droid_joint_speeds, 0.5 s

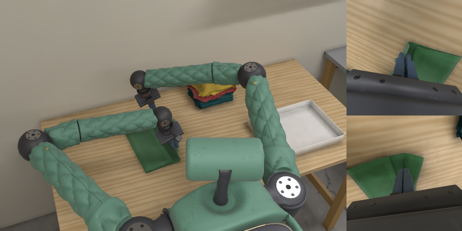R joints 101 20 -108 84 93 -92 -120, 865 -48 114, 0 -29 -96, 4 -96 29, 0. L joints 95 31 -99 120 90 -66 92, 610 -65 103, 0 -29 -96, -5 96 -29, 4. Torso joints 586. Base. Camera -486 341 1389, 69 -25 -68, -35 -94 -1

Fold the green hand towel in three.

[-0.01, 0.08, 0.03, 0.04, 0.00, 0.04, -0.03, 0.66, 0.01, -0.09, -0.01, -0.04, 0.00, -0.05, 0.04, 1.00, 0.000, 0.000, 0.000, -0.002]
